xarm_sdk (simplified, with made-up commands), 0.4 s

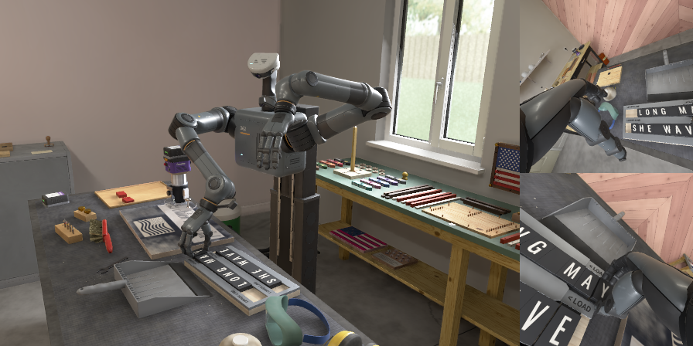R 533 181 41, -5 1 -100, 99 -9 -5, 42, tips 16 18 123, 26 76 125, 6 76 125, -14 43 56. L 427 413 374, 0 0 -100, -90 -43 -1, 96, tips 17 13 122, 29 -106 123, 6 -107 125, -18 -107 121. Base. Camera 1280 1309 674, -65 -72 -27, -74 67 1
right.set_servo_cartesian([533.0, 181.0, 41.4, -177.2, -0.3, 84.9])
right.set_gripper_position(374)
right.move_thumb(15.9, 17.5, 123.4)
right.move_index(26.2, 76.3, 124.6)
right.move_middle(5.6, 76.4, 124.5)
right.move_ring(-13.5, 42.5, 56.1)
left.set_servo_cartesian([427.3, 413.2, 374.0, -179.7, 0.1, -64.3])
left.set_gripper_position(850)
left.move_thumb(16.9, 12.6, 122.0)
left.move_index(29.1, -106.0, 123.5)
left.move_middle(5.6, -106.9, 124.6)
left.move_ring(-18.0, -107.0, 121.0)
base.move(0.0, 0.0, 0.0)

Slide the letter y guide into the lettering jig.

right.set_servo_cartesian([536.1, 189.3, 39.7, -181.4, -0.5, 85.0])
right.set_gripper_position(244)
right.move_thumb(16.7, 30.5, 121.5)
right.move_index(26.2, 69.3, 123.6)
right.move_middle(5.6, 69.0, 123.4)
right.move_ring(-13.4, 42.2, 56.4)
left.set_servo_cartesian([427.2, 412.8, 374.1, -179.7, 0.2, -64.3])
